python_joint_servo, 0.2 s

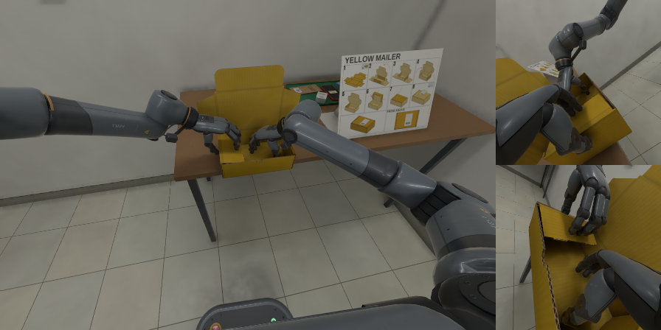R joints 39 52 -41 106 63 -60 2, 602 -125 768, 1 0 -100, 67 74 1, 77, tips 16 -1 123, 28 92 125, 6 93 124, -17 94 121. L joints 100 50 -125 84 13 39 74, 591 9 822, 1 -25 -97, -7 97 -25, 51, tips 17 -13 124, 27 -80 125, 6 -81 124, -16 -81 121. Torso joints 505. Base. Head -7 49. Camera 124 -8 1257, 66 -8 -75, -12 -99 0
right.servo_j([0.680, 0.905, -0.723, 1.855, 1.105, -1.049, 0.034])
right.gripper.move(0.077)
right.move_thumb(0.016, -0.001, 0.123)
right.move_index(0.028, 0.092, 0.125)
right.move_middle(0.006, 0.093, 0.124)
right.move_ring(-0.017, 0.094, 0.121)
left.servo_j([1.749, 0.870, -2.175, 1.460, 0.220, 0.673, 1.296])
left.gripper.move(0.051)
left.move_thumb(0.017, -0.013, 0.124)
left.move_index(0.027, -0.080, 0.125)
left.move_middle(0.006, -0.081, 0.124)
left.move_ring(-0.016, -0.081, 0.121)
torso.move(0.505)
base.move(0.000, 0.000, 0.000)
head.move(-0.120, 0.849)

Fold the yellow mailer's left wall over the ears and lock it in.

right.servo_j([0.666, 0.896, -0.735, 1.834, 1.108, -1.033, 0.015])
right.gripper.move(0.076)
right.move_thumb(0.016, 0.001, 0.124)
right.move_index(0.028, 0.093, 0.125)
right.move_middle(0.006, 0.093, 0.125)
left.servo_j([1.830, 0.750, -2.282, 1.388, 0.170, 0.681, 1.416])
left.gripper.move(0.050)
left.move_thumb(0.017, -0.015, 0.124)
left.move_index(0.027, -0.081, 0.125)
torso.move(0.504)
